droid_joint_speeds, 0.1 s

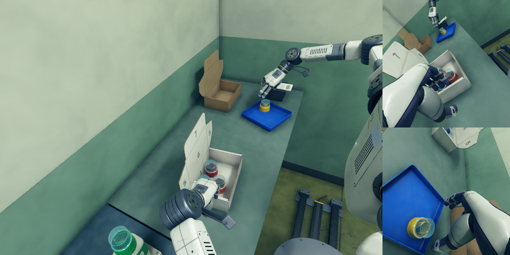R joints 21 88 -39 77 135 -54 -106, 475 -572 904, 31 -13 -94, 39 92 1, 84, tips 15 -3 125, 24 97 126, 7 96 125, -10 40 66, -22 39 60. L joints 46 62 -48 111 105 -66 -48, 455 194 948, 0 -14 -99, -11 98 -14, 48, tips 15 -15 124, 21 -78 125, 4 -78 125, -13 -78 121, -28 -81 109. Torso joints 702. Base. Camera 283 508 1564, 43 -64 -64, -87 -49 -9

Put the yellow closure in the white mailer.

[0.03, -0.09, 0.03, -0.21, -0.03, -0.14, -0.10, 0.12, 0.000, 0.000, 0.000, 0.000, 0.000, 0.000, 0.000, 0.000, 0.000, 0.000, 0.000, 0.000, 0.000, 0.000, 0.000, 0.00, 0.00, 0.00, 0.01, 0.00, 0.00, 0.00, 0.50, 0.000, 0.000, 0.000, 0.000, 0.000, 0.000, 0.000, 0.000, 0.000, 0.000, 0.000, 0.000, 0.000, 0.000, 0.000, 0.000, 0.000, 0.000, 0.00]
